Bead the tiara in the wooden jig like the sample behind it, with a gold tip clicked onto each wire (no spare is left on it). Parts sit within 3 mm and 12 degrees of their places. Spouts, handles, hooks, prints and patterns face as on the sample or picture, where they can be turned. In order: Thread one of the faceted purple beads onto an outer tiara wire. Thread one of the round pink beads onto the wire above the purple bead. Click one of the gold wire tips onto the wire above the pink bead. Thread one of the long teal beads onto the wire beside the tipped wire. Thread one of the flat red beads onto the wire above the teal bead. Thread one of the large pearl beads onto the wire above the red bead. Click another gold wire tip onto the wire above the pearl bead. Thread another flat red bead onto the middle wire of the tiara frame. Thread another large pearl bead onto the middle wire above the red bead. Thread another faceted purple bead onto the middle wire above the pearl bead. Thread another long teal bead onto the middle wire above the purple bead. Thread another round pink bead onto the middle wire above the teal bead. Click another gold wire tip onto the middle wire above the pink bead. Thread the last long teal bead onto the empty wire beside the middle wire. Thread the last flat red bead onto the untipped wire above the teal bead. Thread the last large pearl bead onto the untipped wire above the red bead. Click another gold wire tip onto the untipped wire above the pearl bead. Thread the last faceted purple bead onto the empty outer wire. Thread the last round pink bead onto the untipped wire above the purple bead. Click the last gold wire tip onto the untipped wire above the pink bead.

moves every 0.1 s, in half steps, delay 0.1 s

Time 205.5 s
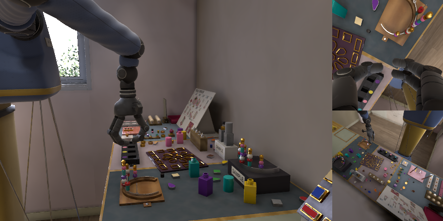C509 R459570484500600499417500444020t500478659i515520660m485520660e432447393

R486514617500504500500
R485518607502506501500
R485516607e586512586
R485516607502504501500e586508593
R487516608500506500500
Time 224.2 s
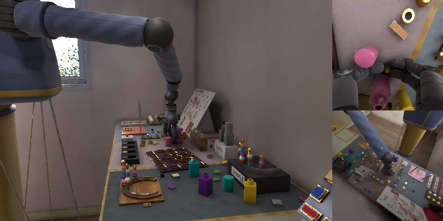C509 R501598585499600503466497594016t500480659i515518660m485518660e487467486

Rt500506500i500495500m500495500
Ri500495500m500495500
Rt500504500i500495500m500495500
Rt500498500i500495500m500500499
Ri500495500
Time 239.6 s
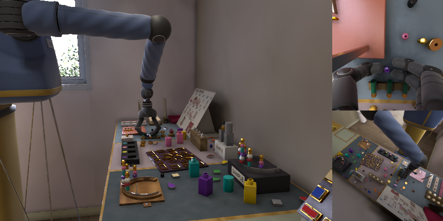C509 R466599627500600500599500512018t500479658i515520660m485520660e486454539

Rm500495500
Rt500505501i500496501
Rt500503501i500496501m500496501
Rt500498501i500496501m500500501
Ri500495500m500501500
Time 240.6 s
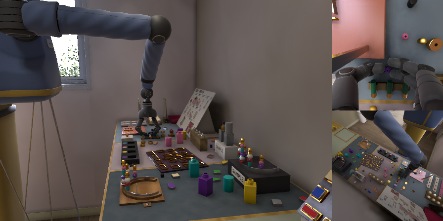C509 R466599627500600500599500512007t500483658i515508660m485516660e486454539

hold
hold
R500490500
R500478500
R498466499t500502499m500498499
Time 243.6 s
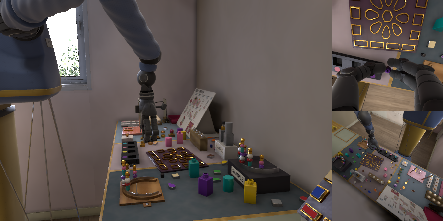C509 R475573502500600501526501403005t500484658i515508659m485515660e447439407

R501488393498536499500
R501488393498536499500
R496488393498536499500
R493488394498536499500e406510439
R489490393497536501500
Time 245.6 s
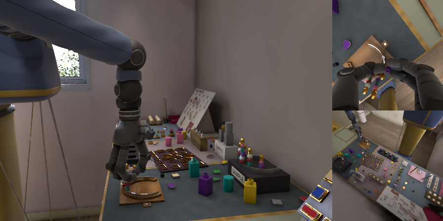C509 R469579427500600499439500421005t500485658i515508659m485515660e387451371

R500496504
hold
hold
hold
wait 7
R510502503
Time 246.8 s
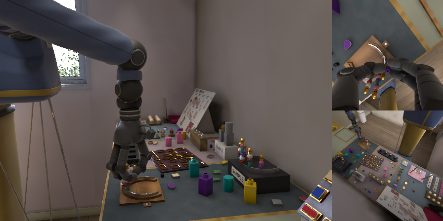C509 R469579428500600499439500421005t500485658i515508659m485515660e387451371

R522506506
R519514507
R509522505
R502520504
R499514502
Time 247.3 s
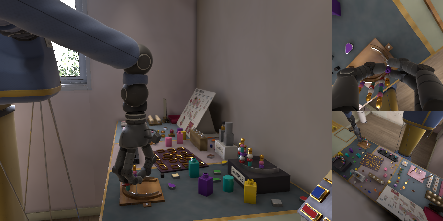C509 R473583429500600499439500421005t500484658i515508659m485515660e394451374

R497520501
R497528501
R497530501
R499524502m500498500
R497512501t500501500m500499500
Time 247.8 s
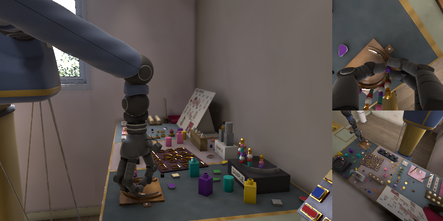C509 R473591428500600499439499421005t500485658i515508659m485515660e398451375

Rt500499500i500501500m500501500
Rt500497500i500503500m500502499
Rt500496500i500504500m500504499
Ri500504500
Rt500499500i500507500m500501500
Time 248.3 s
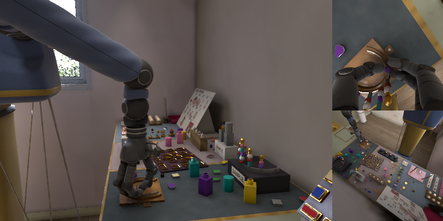C509 R473592428500600500439500421011t500481659i515511659m485518660e397451375

hold
hold
hold
R496482502t500499500i500502500m500501500
R498464503
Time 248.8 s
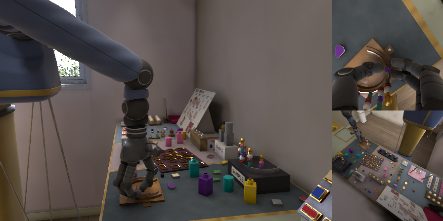C509 R473592428500600499439500421014t500481658i515517659m485518660e397451374

R499444502
R499428502
R499408506
R500402516
R504422549502498501500
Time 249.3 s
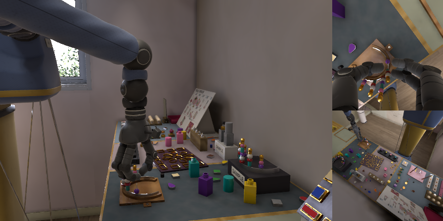C509 R473573429501600500439500421016t500480658i515519659m485519660e389450372

R511452583501496503500
R518482604499496502500
R518502611499494502500
R513508610
R513506610500496500500e590488544
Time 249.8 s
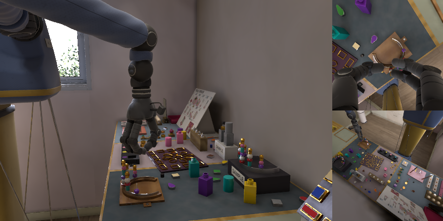C509 R477566453500600499442499418016t500480658i515519659m485519660e410447380

R513506610501494498500e591490547
R513506610e593490555
R513508610502496501500e593494560
R515508611502494501500e590494563
R515508609501494498500
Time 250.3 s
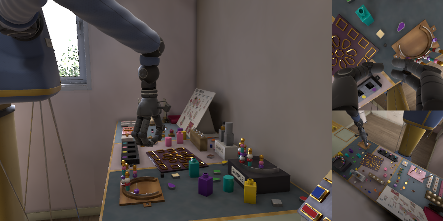C509 R481569482500600499446499416016t500480658i515519659m485519660e437444397

R513506610501494498500
R512508609
R513506610502496501500e578502581
R515506611501494498500e576500587
R516506610501494498500e568506585
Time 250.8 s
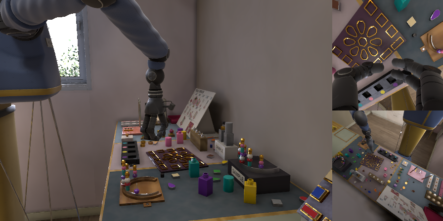C509 R485572512500600500450500413016t500480658i515519659m485519660e460445421

R513508610e563510586
R513510610500496500500
R516506610500494500500
R515504611501494498500
R512508609501494498500e547510593
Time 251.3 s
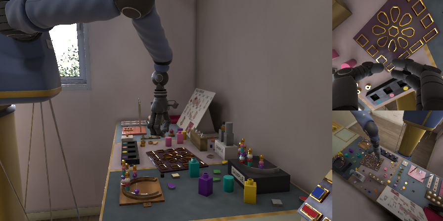C509 R489575541500600499454499411016t500480658i515519659m485519660e477447448

R512508609
R515508609501496498500
R515506609501494498500
R512508609500494500500e528512602
R511508611501496498500e522510599
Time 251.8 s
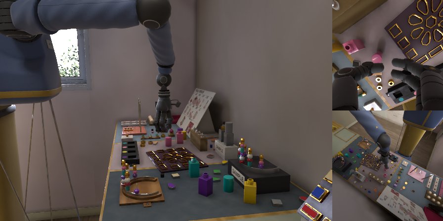C509 R493578571500600499458499409016t500480658i515519659m485519660e486450477

R505508612501496498500e517514601
R497508610501494498500e513520596
R491506609501494498500e510516601
R482512605500496500500e505520601
R475504608501496498500
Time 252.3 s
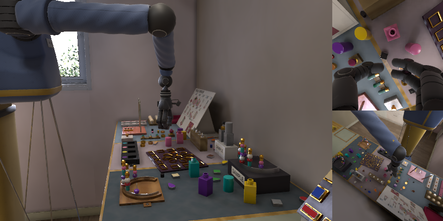C509 R493581601500600499463499407016t500480658i515519659m485519660e489453506

R464508607501494498500
R456508602
R452506597501496498500
R449510593501494498500
R450516589
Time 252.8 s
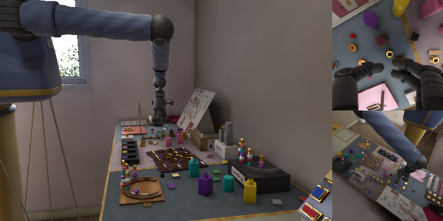C509 R483583628500600499467499406016t500480658i515519659m485519660e487458532

R453524579502496501500
R460530567e482524566
R474530543501498498500e486520547
R485528521
R493516508
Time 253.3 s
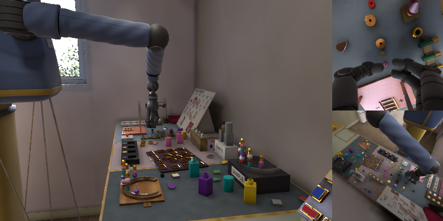C509 R473591645500600499469499405016t500480658i515519659m485519660e482464547

hold
hold
hold
hold
hold
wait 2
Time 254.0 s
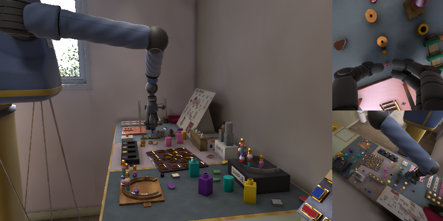C509 R473592645500600500469500405016t500480658i515519659m485519660e482465547

hold
R497500501
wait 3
R500506500
R500516500
R500522500
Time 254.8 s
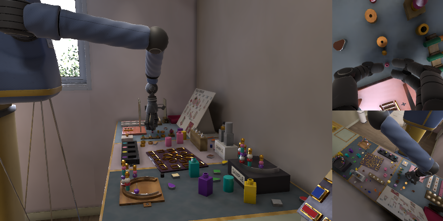C509 R473594645500600500469500405016t500480658i515519659m485519660e482466547

R499522502
R497518501
R497512501
hold
Ri500500501
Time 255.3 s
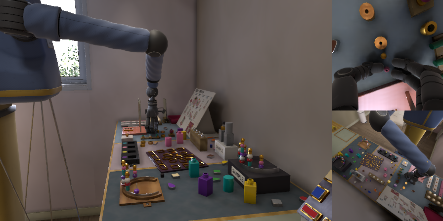C509 R473599645500600500469500405016t500480658i515519659m485519659e482469548

Rt500504501i500497501m500497501
Rt500505501i500496501m500496501
Ri500495500m500496500
R497502501t500504500i500495500m500495500
Rt500503500i500495500m500495500
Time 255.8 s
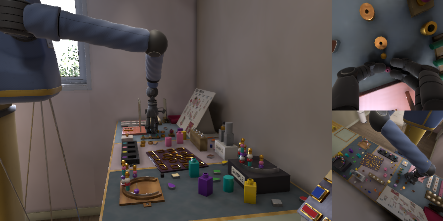C509 R473599645500600500469500405007t500485659i515514660m485515660e482469548

Rt500503500i500495500
Rt500498500i500495500m500501500
Rt500499500i500500499m500499500
Rt500501499i500500499m500499499
Ri500502500m500499500
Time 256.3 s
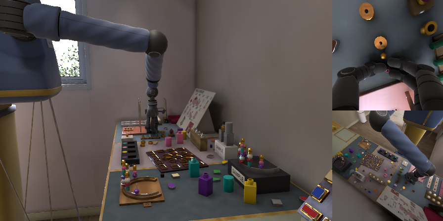C509 R473599645500600500469500405003t500486658i515510659m485513659e482469548

Ri500501500
Ri500500501
hold
R499498502
R498490503
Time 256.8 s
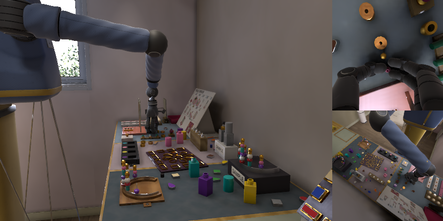C509 R473599645500600500469500405003t500486658i515510660m485513660e482469548

R499478502
R499466497i500499499m500498499
R503460488m500497499
R516460465
R530460441
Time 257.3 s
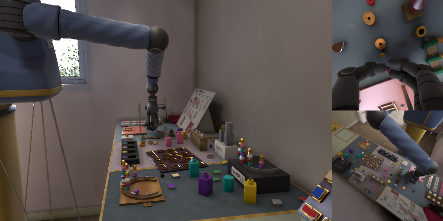C509 R475591642501600500469500405003t500486658i515509659m485513660e484463543

R540468421
R546476411
R548482408
R545486405499498502500
R537490403e508482409
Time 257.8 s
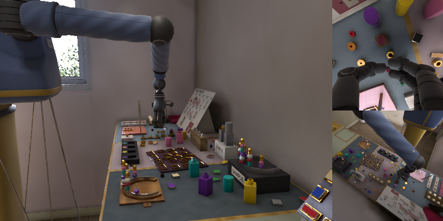C509 R488585618500600500470500405003t500486658i515509659m485513660e489457519

R531488400e504480407
R522488397e501482405
R514488394
R505488394
R500486395
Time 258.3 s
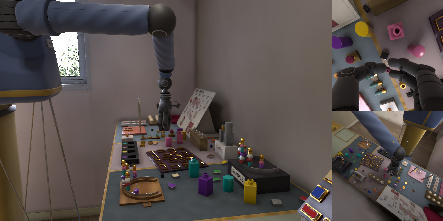C509 R494582590500600500470500404003t500486658i515509659m485513660e489452492

R492488395
R486488394
R483488395
R481488395
R480488397e468482404
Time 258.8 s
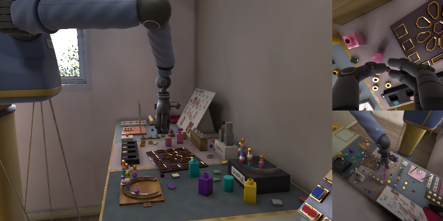C509 R491579560501600500470501404003t500486658i515509659m485513660e483450463

R480488397497498501500
R480486397
R481488395
R482488394
R479488394e439490399
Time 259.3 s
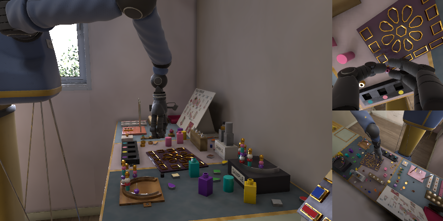C509 R487577532501600500471500404003t500486658i515509659m485513660e470446436

R478486396e434488400
R480486397e431492405
R481488395e425496407
R482486396e422494412
R479490394
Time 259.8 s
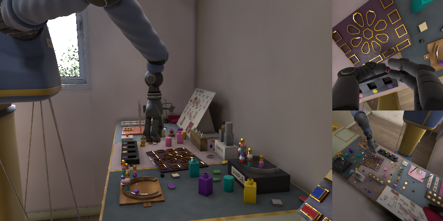C509 R482574503500600500471500404003t500486658i515509659m485513660e451444410

R480488397500498500500
R481486395
R479486394
R479488394
R480488397
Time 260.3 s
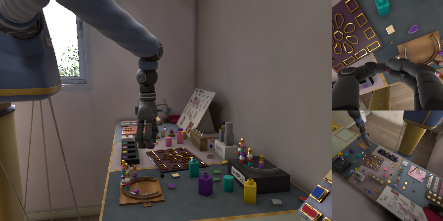C509 R477571474501600501472501404003t500486658i515509659m485513660e425445389

R480486397
R480486397
R481490398
R480494400
R480500404497500501500e418518470
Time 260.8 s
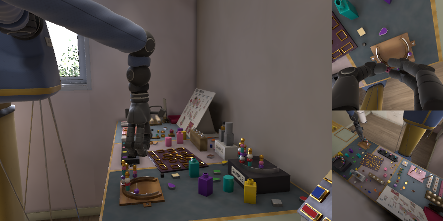C509 R473569445501600501472501404003t500486658i515509659m485513660e399448375

R481508410e428520476
R485524424e446514484
R487536439e465506493
R492538463e488504497
R495530485500498500500e500504500
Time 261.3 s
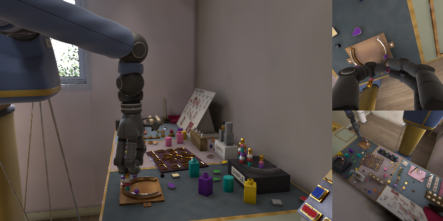C509 R470576427500600500472500404003t500486658i515509659m485513660e387451371

R497516498
hold
hold
hold
hold
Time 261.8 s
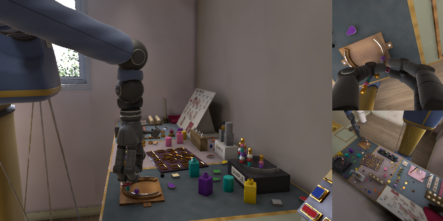C509 R470579426500600500473500404003t500486658i515509659m485513660e387451371

hold
R498498503
R498496503
R498496503
hold
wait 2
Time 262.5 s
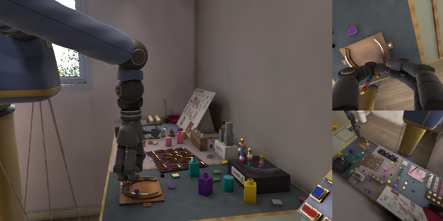C509 R470579426500600500473500404003t500486658i515509659m485513660e387451371

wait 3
R507500509
R517504515
R517512515
R510520511
R503518507
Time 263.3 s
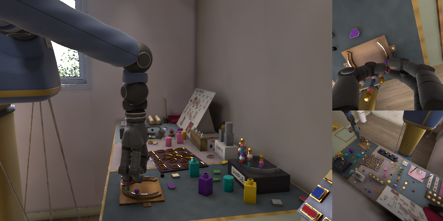C509 R473582429500600500473500404003t500486658i515509659m485513660e393451373

R501514503
R497514501
R497514501
R497514501
R497514501t500501500
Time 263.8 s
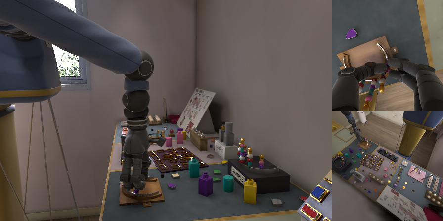C509 R473587429500600500473500404003t500486658i515509659m485513660e395451374

R499508502t500501500m500499500
Rt500499500i500501500m500501500
Rt500498500i500503500m500502500
Rt500496500i500504500m500504500
Ri500504500
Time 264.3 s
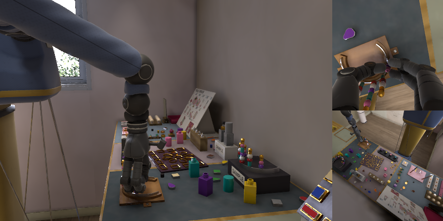C509 R474588429500600500473500404007t500484658i515511659m485515660e396451374

Ri500505500m500502500
hold
Ri500503501
hold
hold
R496482502t500498500i500502500m500502500
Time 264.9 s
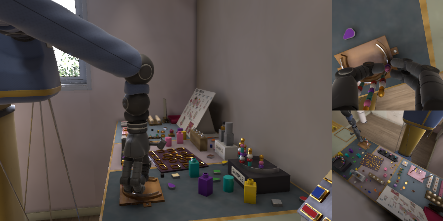C509 R474588429500600500473500404012t500482658i515516660m485517660e396451374

R496462502
R498436503i500502500
R498420511
R498434546500502500500
R501462584
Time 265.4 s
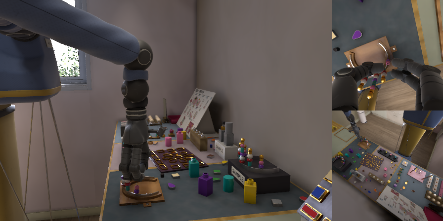C509 R473575431501600500473501404016t500480658i515519660m485519660e392450373

R506486608499502502500e578488525
R504500614499502502500e592486534
R503506616500502500500e592488536
R503506613500502500500e590492544
R501504612500502500500e591494550
